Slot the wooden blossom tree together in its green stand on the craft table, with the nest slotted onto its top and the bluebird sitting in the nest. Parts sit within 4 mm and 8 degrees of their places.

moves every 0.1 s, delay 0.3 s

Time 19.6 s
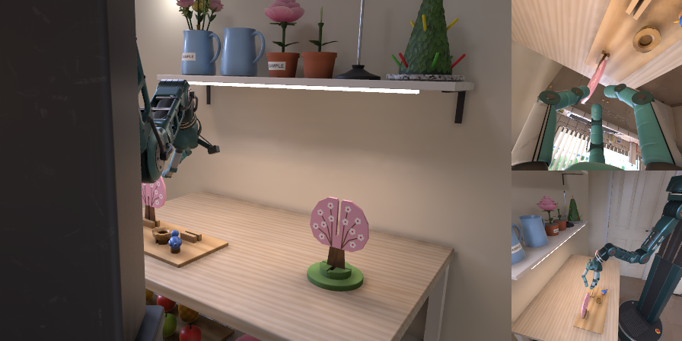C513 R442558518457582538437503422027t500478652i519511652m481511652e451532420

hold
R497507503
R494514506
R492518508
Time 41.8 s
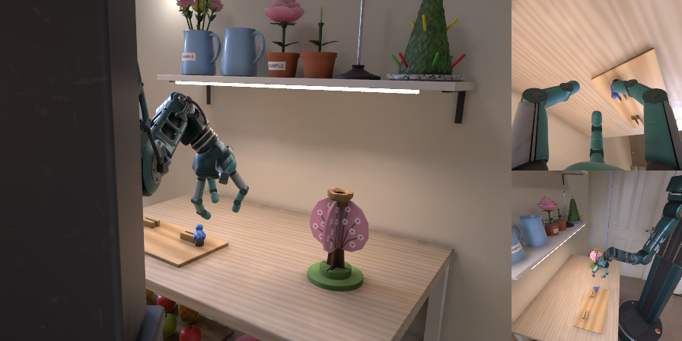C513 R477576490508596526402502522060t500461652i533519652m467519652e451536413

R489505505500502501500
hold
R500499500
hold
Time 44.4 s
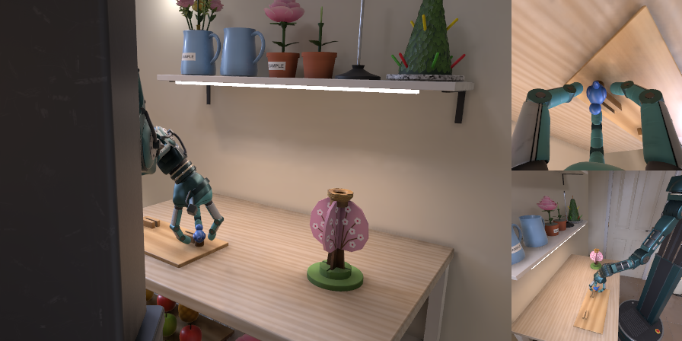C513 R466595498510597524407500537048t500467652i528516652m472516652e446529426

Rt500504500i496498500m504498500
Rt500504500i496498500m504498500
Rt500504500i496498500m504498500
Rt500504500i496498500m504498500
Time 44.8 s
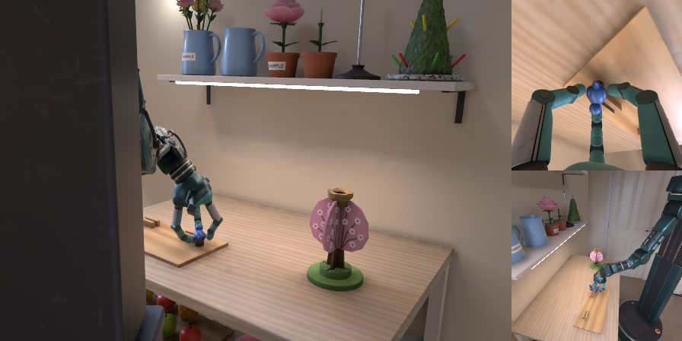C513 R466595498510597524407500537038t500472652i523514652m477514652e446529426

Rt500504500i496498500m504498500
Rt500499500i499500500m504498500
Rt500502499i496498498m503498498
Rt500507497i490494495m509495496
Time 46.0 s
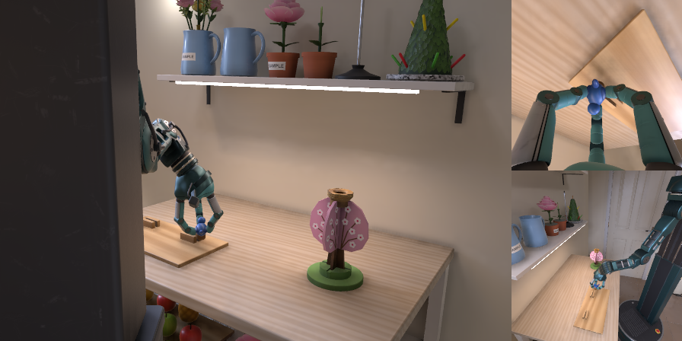C513 R468589497510597524407500537026t500477652i518510652m483510651e447530425

R542470480500498500500t500513495i486491493m512492494
R543471480t500513494i485490492m513492493
R543472479500499500500t500511495i488491494m510493495
R543472479499499500500t500510496i490492495m508494496
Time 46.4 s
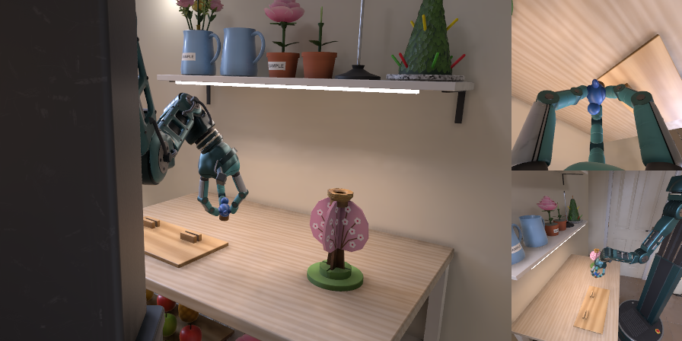C513 R485574490509597524407500536025t500477652i518510652m483510651e453533419

R544473479499498500500t500509496i490492495m508495496
R544474479i490492495m508495496
R544474479500499499500i490492495m508494496
R544474479500499499500i491492495m507494496
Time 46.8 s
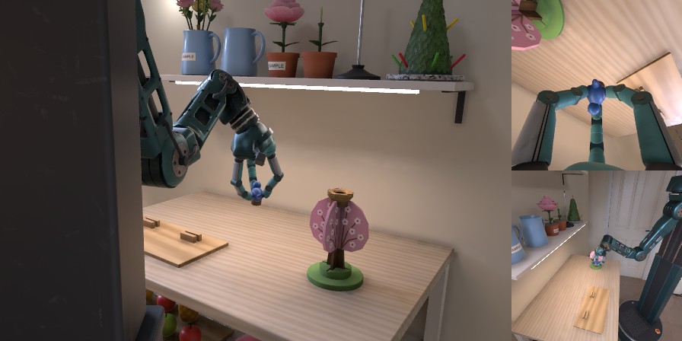C513 R503562482508597524406499534025t500477652i518510652m483510651e460533417

R545475479i491492495m507494496
R546477478500499500500i491492495m507494496
R545481478i491492495m507494496
R542487479500499499500i491492495m507494496
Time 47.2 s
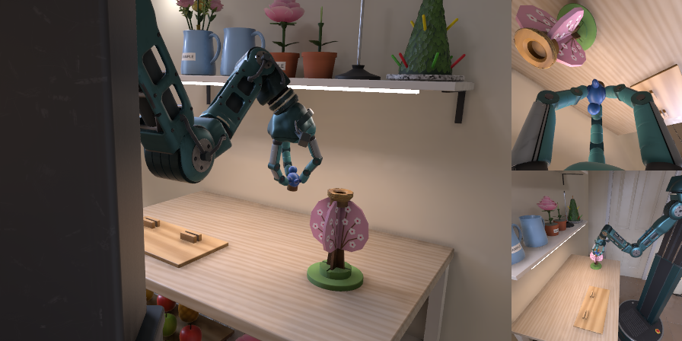C513 R523551473508597524405500532026t500477652i518511652m483510651e470531417

R530498486500499499500i491492495m507494496
R516508492i491491495m507494496
R506508497i491491495m507494496
Ri491491495m507494496
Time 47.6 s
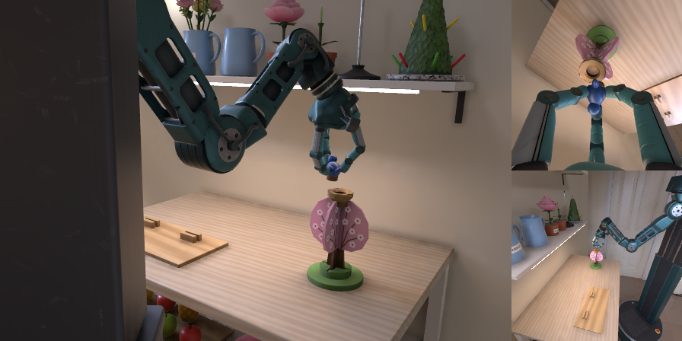C513 R542544465508597525405500530026t500477652i518511652m483510651e482526417

Ri491491495m507494496
Ri491491495m507494496
R500501500i491491495m507494497
R499502500498500498500t500510496i491491495m507494497
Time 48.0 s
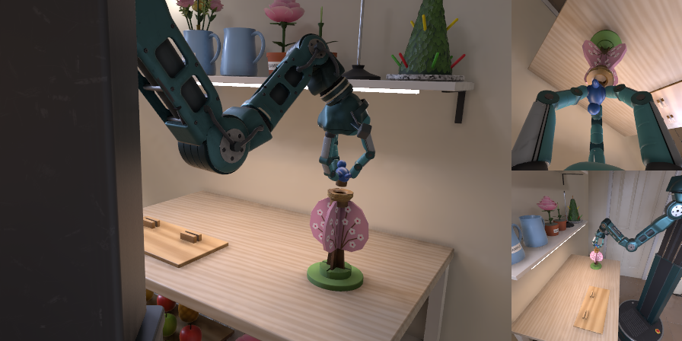C513 R544546464508597524405500530026t500477652i518510652m483510651e484526415

R498504501496500496500i491491495m507494497
R497505502496500496500i491491495m507494496
R497505502496500496500i492491495m507494496
R499507501497500497500i492491495m507494496
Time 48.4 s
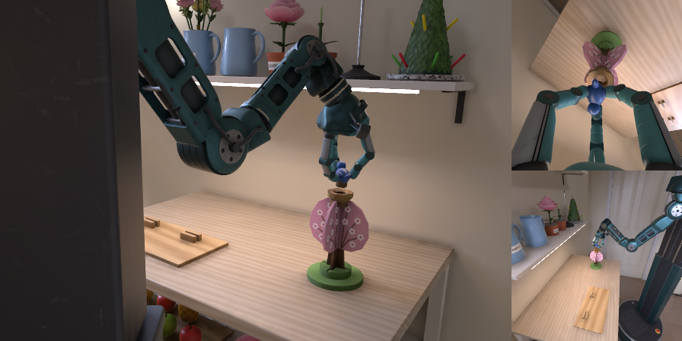C513 R544547464510597523405503530026t500477652i518510652m483510652e483526415

R500509500i492491496m506494497
R501509499i492491496m506494497
R501508499i492491496m506494497
Ri491490495m506494497
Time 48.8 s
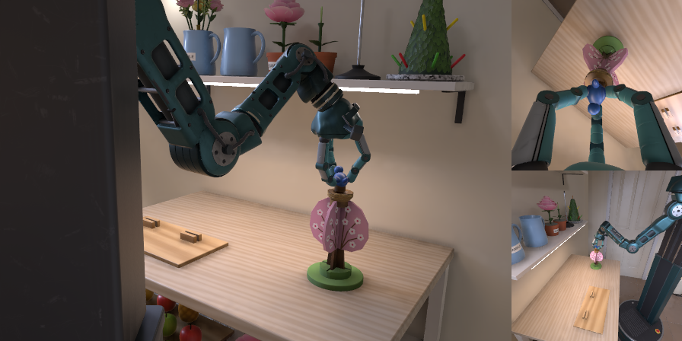C513 R544550464515597518405509530026t500477652i518511652m483510652e480527416

Ri491490495m506494497
Ri491490495m506494497
Ri492490495m506494497
R500500500t500508497i494493497m505495498
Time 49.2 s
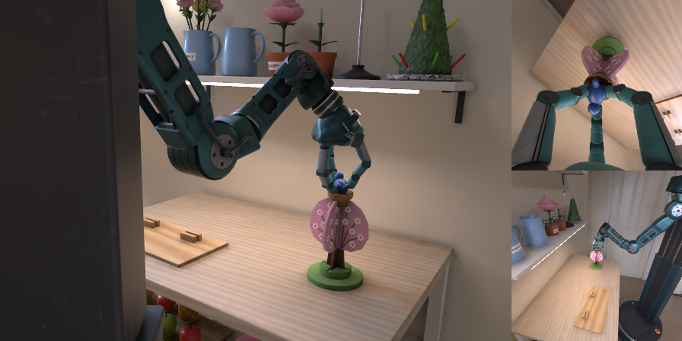C513 R544553464515597518405509530026t500477652i518511652m483510652e480528415

Rt500503499i498497499m502498499
Rt500499500i501500500m499500500
Rt500499500i501501500m499501500
Rt500498500i502501500m498501500
Rt500498500i502501500m498501500
Rt500494500i506504500m494504500
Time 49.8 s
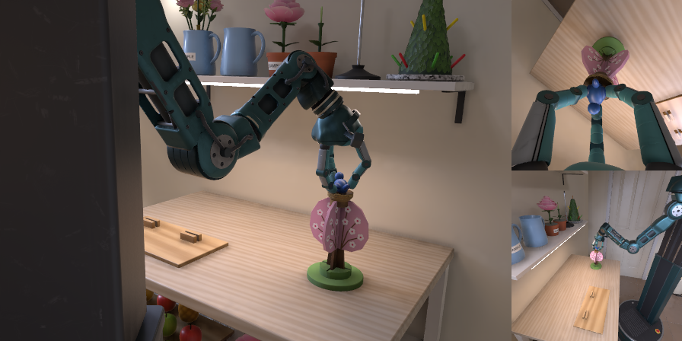C513 R544553464515597518405509530028t500476652i519511652m482510652e480528415

Rt500489500i512507500m489506500
Rt500490500i516509500m488507500
Rt500493500i515509500
Ri512507500
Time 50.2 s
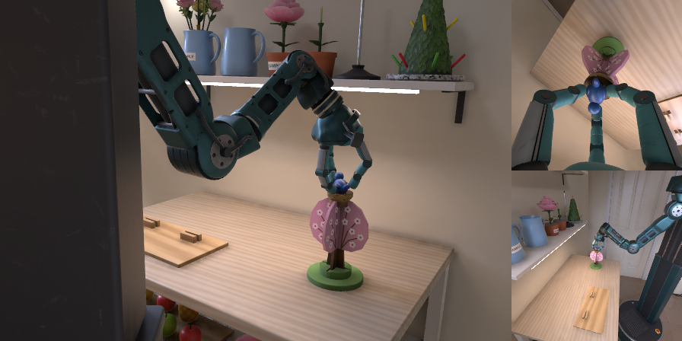C513 R544553464515597518405509530036t500472652i522513652m478513652e480528415

Ri509505500
R500501500i506504501
R499494502
R499485503i502501502
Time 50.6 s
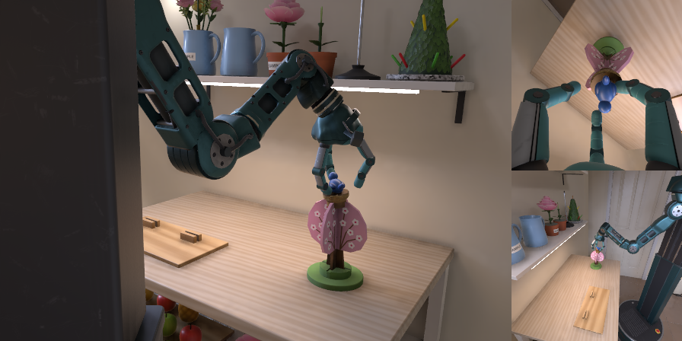C513 R544552464515597518405509530059t500463652i535520651m468518652e480528415

R498478503i496498501
R496475501i493496500
R491472492
R485470482
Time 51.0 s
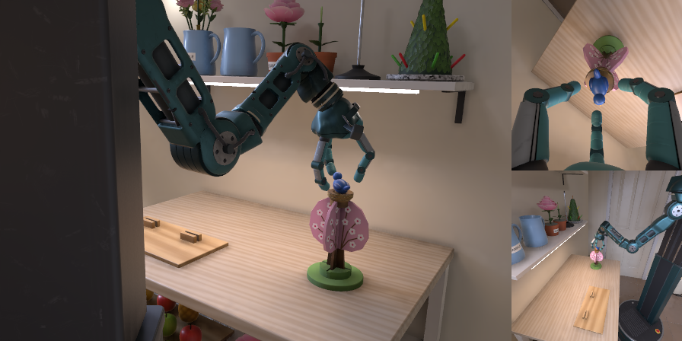C513 R544548465515597518405509530064t500463652i540523652m468519652e481527416

R483470477i498499500
R483472477
R486477482
R490484488
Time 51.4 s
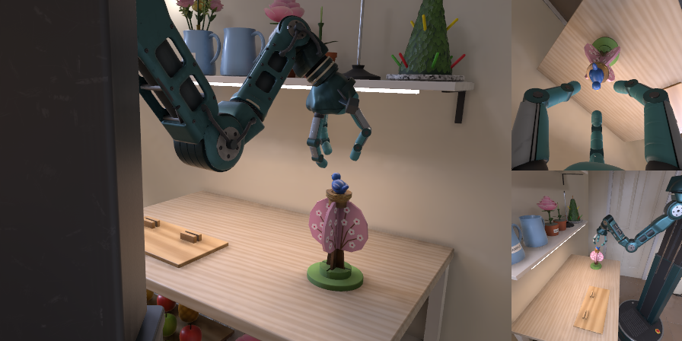C513 R539536460515597518405509530059t500463652i533519652m468519652e482526418

R496492494
hold
hold
R500500500
